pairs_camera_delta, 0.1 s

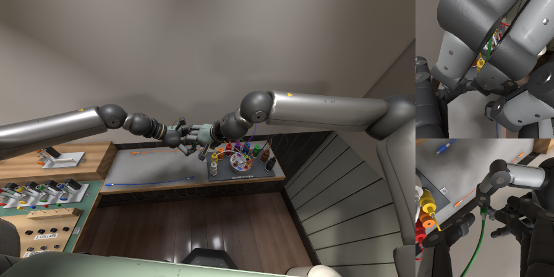R -40 13 585, -48 20 85, -80 -49 -34, 30, tips 0 -25 145, 23 42 147, 0 23 147, -23 41 147. L -52 28 606, 77 33 55, 14 76 -64, 4, tips 0 12 128, 23 -89 140, 0 -9 130, -23 -89 140. Base. Camera 1513, 0 -69 -72

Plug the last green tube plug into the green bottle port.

R: position x=+0 y=+0 z=-1 rotation rx=+0.4 ry=-0.3 rz=+0.3 grip=+1 thumb thumb_x=+0 thumb_y=+0 thumb_z=+0 index index_x=+0 index_y=+0 index_z=+0 middle middle_x=+0 middle_y=+0 middle_z=+0 ring ring_x=+0 ring_y=+0 ring_z=+0 | L: position x=+0 y=+0 z=+0 grip=-4 thumb thumb_x=+0 thumb_y=-16 thumb_z=-11 index index_x=+0 index_y=+0 index_z=+0 middle middle_x=+0 middle_y=+27 middle_z=-21 ring ring_x=+0 ring_y=+0 ring_z=+0 | base forward=+0 left=+0 turn_left=+0.0
